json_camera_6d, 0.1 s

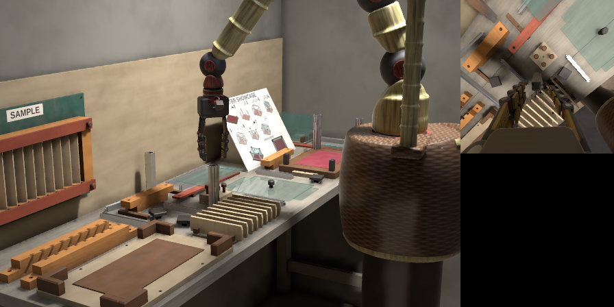R -53 -3 2093, 0 97 24, 96 -7 28, 55. Base. Camera 1556, -1 -97 -25
{"arm": {"position": [-0.053, -0.003, 2.093], "rotation": [-0.293, -0.231, 0.928, 0.956, -0.073, 0.284], "gripper": 0.055}, "base": [0.000, 0.000, 0.000]}

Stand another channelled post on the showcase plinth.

{"arm": {"position": [-0.052, 0.014, 2.098], "rotation": [-0.302, -0.239, 0.923, 0.953, -0.078, 0.291], "gripper": 0.055}, "base": [0.000, 0.000, 0.000]}
